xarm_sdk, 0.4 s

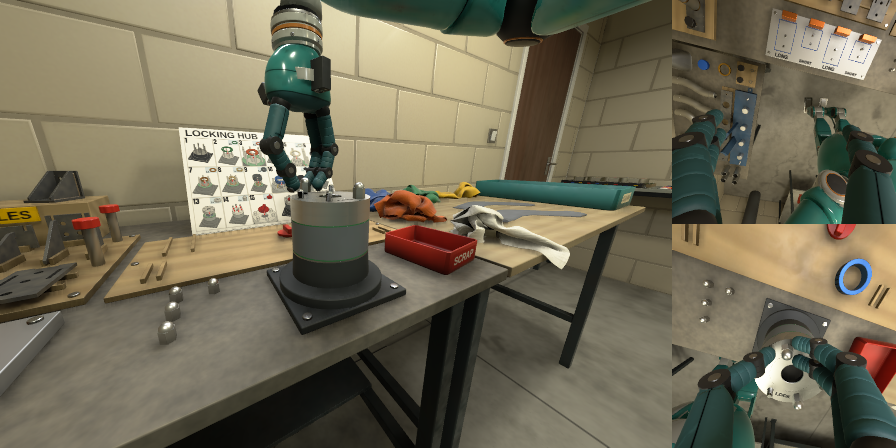R 443 -226 1001, 0 -1 -100, 20 -98 1, 18, tips 0 -18 145, 12 17 147, -12 17 147. L 339 403 1263, 0 0 -100, 0 -100 0, 126, tips 0 75 145, 12 -74 147, -12 -74 147. Base. Head -40 15. Camera 175 -60 1020, 74 -62 -26, -64 -77 0
right.set_servo_cartesian([443.1, -225.8, 1000.8, 179.7, -0.1, 11.4])
right.set_gripper_position(119)
right.move_thumb(0.0, -18.0, 145.1)
right.move_index(11.5, 16.7, 146.6)
right.move_middle(-11.5, 16.6, 146.7)
left.set_servo_cartesian([338.8, 402.9, 1263.0, 180.0, -0.3, 0.0])
left.set_gripper_position(850)
left.move_thumb(0.0, 75.1, 145.4)
left.move_index(11.5, -74.0, 146.6)
left.move_middle(-11.5, -74.0, 146.5)
base.move(0.0, 0.0, 0.0)
head.move(-40.0, 15.0)

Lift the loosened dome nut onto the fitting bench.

right.set_servo_cartesian([443.6, -225.6, 1000.6, 179.9, -0.2, 0.0])
right.set_gripper_position(28)
right.move_thumb(0.0, -11.4, 145.1)
right.move_index(11.5, 8.6, 146.7)
right.move_middle(-11.5, 8.5, 146.8)
left.set_servo_cartesian([339.0, 402.8, 1262.9, 180.0, -0.2, 0.0])
base.move(0.0, -0.1, 0.0)
